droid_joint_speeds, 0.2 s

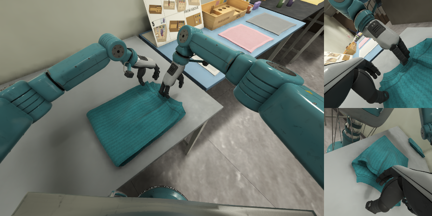R joints 85 -1 -75 35 94 -88 -95, 566 -27 37, 13 -15 -98, -62 76 -20, 60, tips 15 9 124, 21 84 125, 4 85 125. L joints 71 28 -63 81 67 -59 -6, 605 86 56, 1 -2 -100, -64 77 -2, 50, tips 15 -14 124, 21 -79 125, 4 -79 125. Torso joints 251. Base. Head 3 56. Camera 162 4 493, 56 3 -83, 5 -100 0

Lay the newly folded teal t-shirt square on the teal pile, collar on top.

[-0.07, 0.37, 0.10, 0.64, 0.03, 0.12, 0.62, 0.47, 0.000, 0.025, 0.000, 0.000, -0.025, 0.000, 0.000, -0.025, 0.000, 0.00, 0.00, 0.00, 0.00, -0.01, 0.00, 0.01, 0.48, 0.000, 0.000, 0.000, 0.000, 0.000, 0.000, 0.000, 0.000, 0.000, 0.000, 0.000, 0.000, 0.00, 0.00, 0.00]
